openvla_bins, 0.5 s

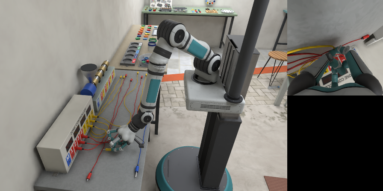R -160 273 1100, -68 70 21, -67 -47 -58, 38, tips 0 28 100, 9 0 146, 16 22 107, -17 21 107, -4 -3 143. Base. Camera 872, 0 -83 -56

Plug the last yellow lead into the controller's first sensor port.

139 136 132 128 135 132 62 128 128 128 128 128 128 128 128 128 128 128 128 128 128 128 128 128 128
